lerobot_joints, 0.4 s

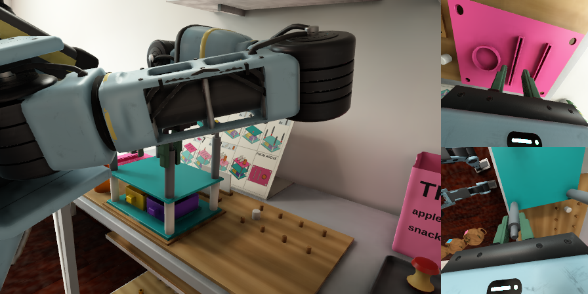R joints 133 47 -92 134 -74 90 -2, 349 -170 199, -1 0 -100, 100 -2 -1, 21. L joints 115 41 -95 90 88 -83 47, 560 239 74, 0 0 -100, 2 100 0, 32. Torso joints 400. Base. Camera -61 -621 417, 76 58 -29, 62 -78 5
{"right_j1.pos": 133.4, "right_j2.pos": 47.0, "right_j3.pos": -91.5, "right_j4.pos": 133.9, "right_j5.pos": -74.4, "right_j6.pos": 89.8, "right_j7.pos": -2.1, "right_grip.pos": 19, "left_j1.pos": 114.6, "left_j2.pos": 41.1, "left_j3.pos": -94.6, "left_j4.pos": 89.6, "left_j5.pos": 87.9, "left_j6.pos": -83.5, "left_j7.pos": 47.4, "left_grip.pos": 29, "t1.pos": 400.4, "forward.pos": 0.0, "left.pos": 0.0, "turn_left.pos": 0.0}

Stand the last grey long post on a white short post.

{"right_j1.pos": 133.3, "right_j2.pos": 47.1, "right_j3.pos": -91.5, "right_j4.pos": 134.0, "right_j5.pos": -74.6, "right_j6.pos": 89.6, "right_j7.pos": -2.2, "right_grip.pos": 11, "left_j1.pos": 111.6, "left_j2.pos": 40.6, "left_j3.pos": -95.2, "left_j4.pos": 88.5, "left_j5.pos": 85.8, "left_j6.pos": -80.9, "left_j7.pos": 47.2, "left_grip.pos": 29, "t1.pos": 400.3, "forward.pos": 0.1, "left.pos": 0.1, "turn_left.pos": 0.0}
